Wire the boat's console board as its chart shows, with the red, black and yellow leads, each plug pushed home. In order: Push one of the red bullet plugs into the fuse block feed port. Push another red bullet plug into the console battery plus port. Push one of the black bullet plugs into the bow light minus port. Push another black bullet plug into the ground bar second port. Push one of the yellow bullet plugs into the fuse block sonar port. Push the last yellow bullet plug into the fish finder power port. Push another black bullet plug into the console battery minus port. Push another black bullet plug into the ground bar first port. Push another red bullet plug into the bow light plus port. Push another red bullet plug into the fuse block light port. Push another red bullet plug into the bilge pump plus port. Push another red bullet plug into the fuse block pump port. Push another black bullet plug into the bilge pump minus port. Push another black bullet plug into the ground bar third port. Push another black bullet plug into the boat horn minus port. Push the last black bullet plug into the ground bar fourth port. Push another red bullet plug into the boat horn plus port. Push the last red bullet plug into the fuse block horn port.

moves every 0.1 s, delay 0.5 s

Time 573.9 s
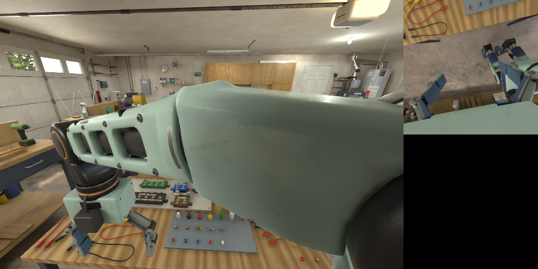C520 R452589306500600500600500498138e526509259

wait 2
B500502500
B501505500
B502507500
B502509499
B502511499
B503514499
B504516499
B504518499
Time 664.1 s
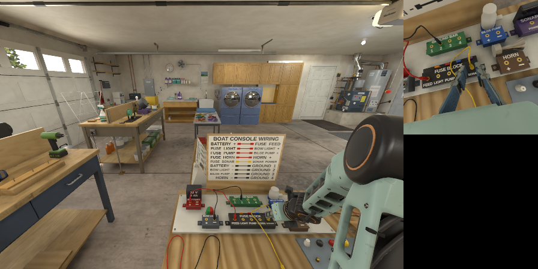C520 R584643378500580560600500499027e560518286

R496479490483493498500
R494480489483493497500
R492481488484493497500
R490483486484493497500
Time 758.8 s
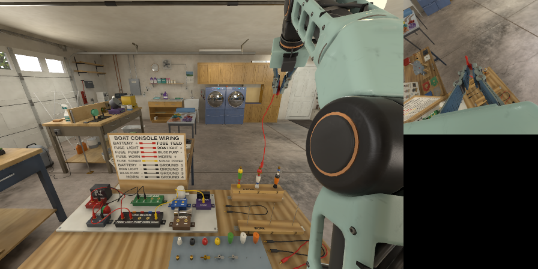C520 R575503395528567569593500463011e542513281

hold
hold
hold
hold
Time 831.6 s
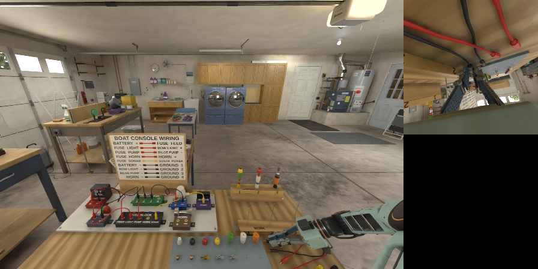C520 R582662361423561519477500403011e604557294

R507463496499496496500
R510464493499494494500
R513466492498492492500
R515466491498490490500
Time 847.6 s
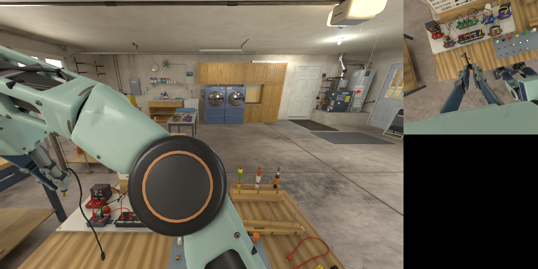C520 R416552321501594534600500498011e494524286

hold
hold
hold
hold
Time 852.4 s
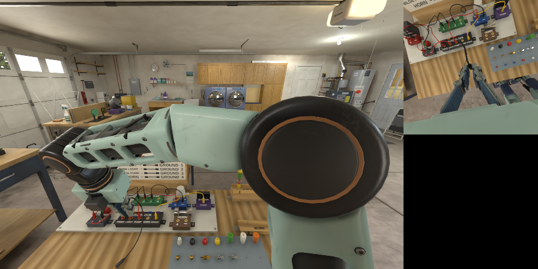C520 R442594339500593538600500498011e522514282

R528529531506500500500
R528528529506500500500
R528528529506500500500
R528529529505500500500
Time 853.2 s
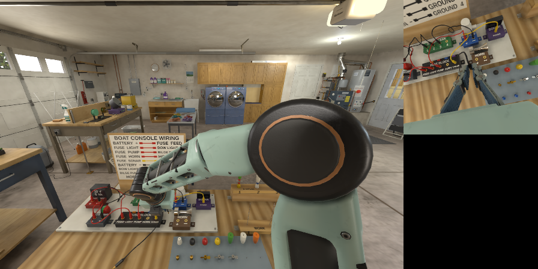C520 R466621367501585553600500498011e527514286

R509521503e500508515
R506518500
R503512500
R501506500
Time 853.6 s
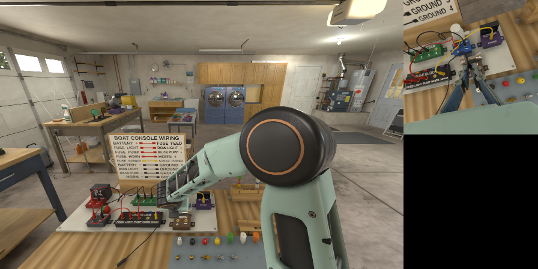C520 R477633377501581559600500498011e528517293

hold
hold
hold
hold
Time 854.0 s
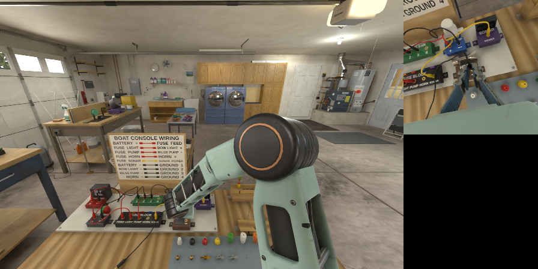C520 R481642378501580559600501498011e527521300

hold
R500502500501500500500
R499504500502500500500
R499506500
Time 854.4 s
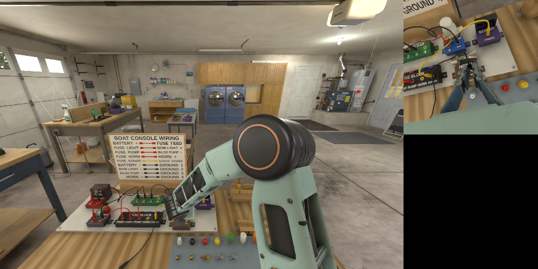C520 R481643378501580559600500498011e527521301

R500507500502500499500
R500507501
R500505501
R500504500
R500504500
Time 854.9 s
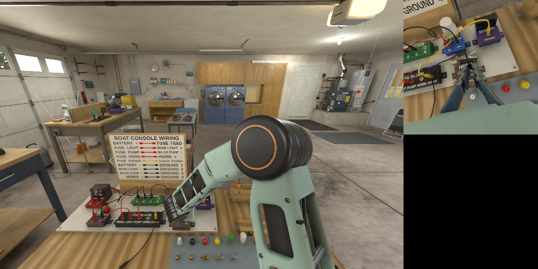C520 R481644378501579561600501498011e527522301

R500503500
R500502500
R500502500
hold
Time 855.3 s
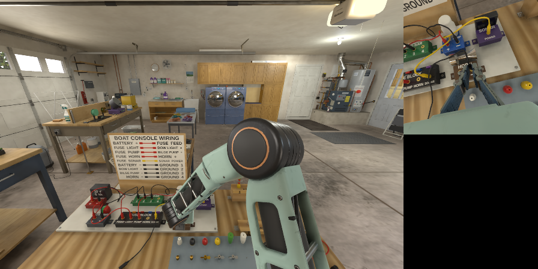C520 R481647378501579562600500498011e526524304

hold
R500504500
R500506500
R500509499
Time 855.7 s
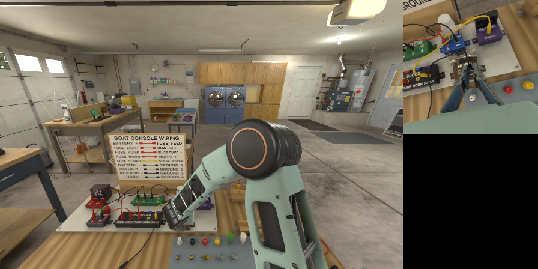C520 R481648378501578562600500498011e525524305

R500511499
R500514499
R500516499
R500513498
hold
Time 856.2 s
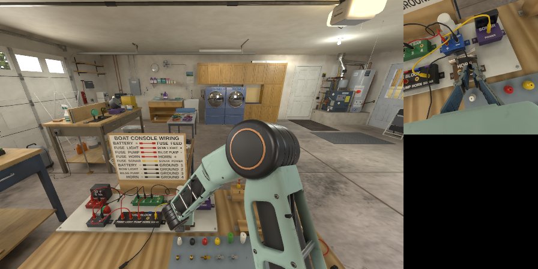C520 R481649378501578562600500498011e525525306

R500510499496499500500
R500506499
R500502500
R500500500
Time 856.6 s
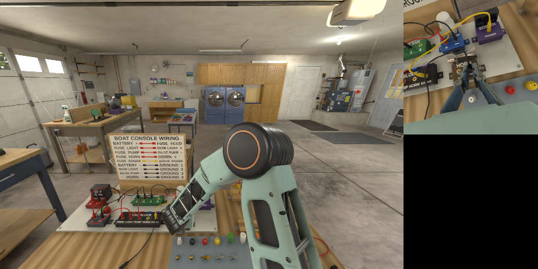C519 R480651379501577564600500498011e524526308

R500499500
hold
hold
R500499499500500500515
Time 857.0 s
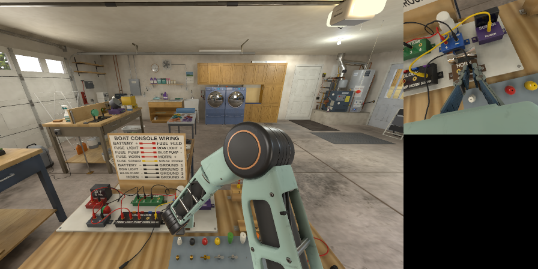C520 R481651379501577563600500498011e525526307

hold
hold
hold
R500498500
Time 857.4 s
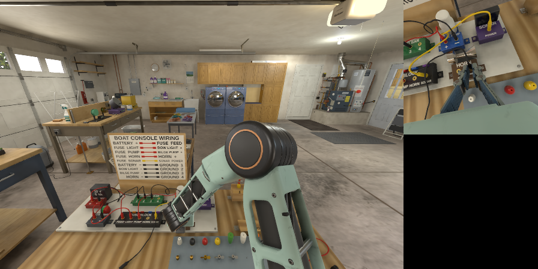C520 R481651378501579562600500499011e525525306

R500494499
R499487495
R497478492
R491472488500500500504
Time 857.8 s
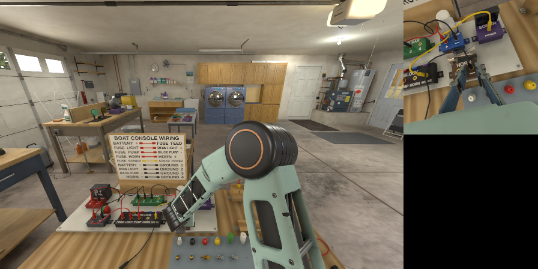C520 R481650378501579562600500499026e525525306

R484469485
R478471483498501500500
R474478484495503500500
R474485487491505500500
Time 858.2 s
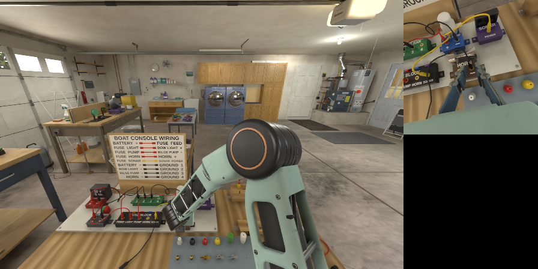C520 R481647377501579562600500499026e525523303

R478493489488506500500
R482497491485507501500
R485499492483507502500e504513525
R486500493482508503500
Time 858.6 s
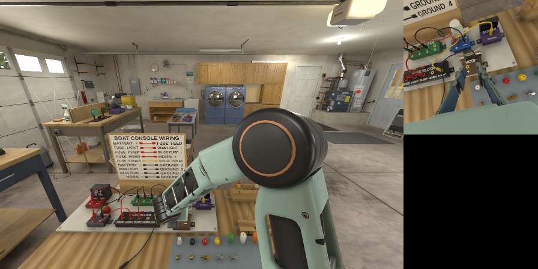C520 R474634371501579561600500498030e525517293

R487501493483508503500
R486501493483508504500
R485501493483508504500
R486502494483508504500
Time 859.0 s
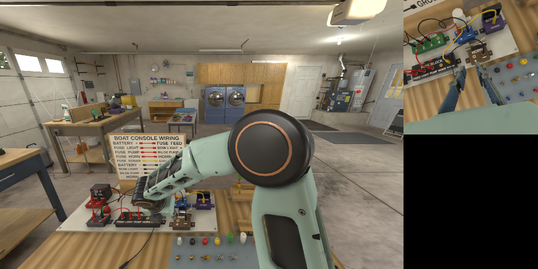C520 R464630366505589546599499489030e524519296

R485503493483508505500
R486503493484508506500
R487503493484508506500
R487504493484508506500e504524522
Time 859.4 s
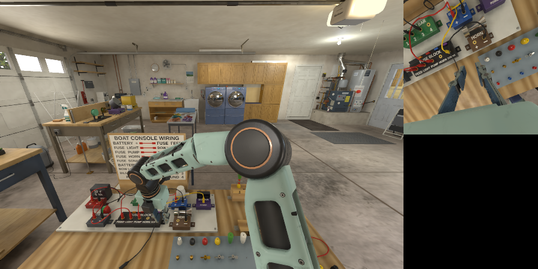C520 R458630362504598520597500478030e525526308

R486505494484508507500
R486505494484508508500
R487506494485508508500
R487507493485508509500
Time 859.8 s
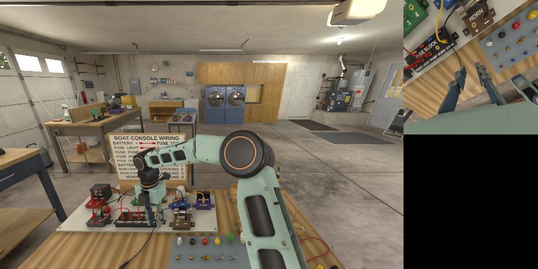C520 R452631359498600494594500466030e524535318

R487507494485508509500
R487508495485508509500
R488509495485508510500
R489511495486508511500
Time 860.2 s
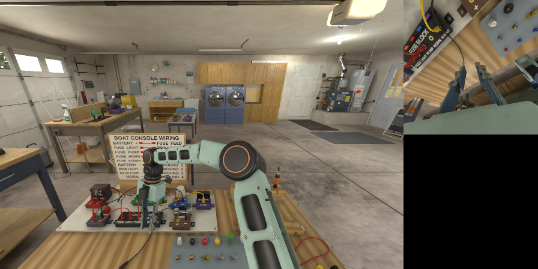C520 R446632356485595471589500455030e525545327

R489513495487508511500
R490518495488507509500
R492522497491506507500e511530511
R494525497495504505500e508527509
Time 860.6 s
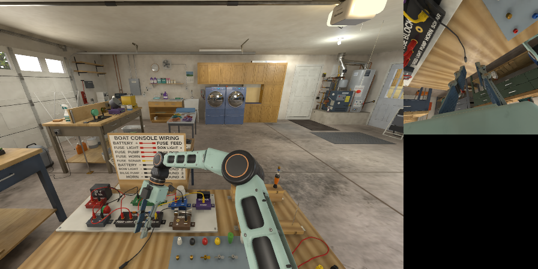C520 R440636354469583453583500444030e529556334

R496525498497502503500
R498520499
R499512500
R500506500
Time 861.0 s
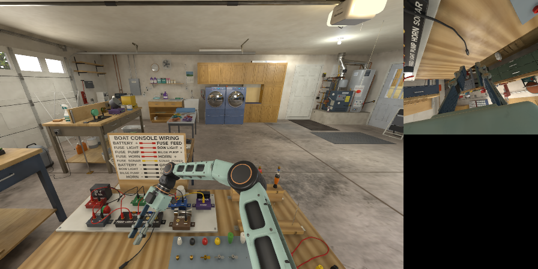C520 R435642352451566443576500435030e534568339

hold
R500501500
hold
hold
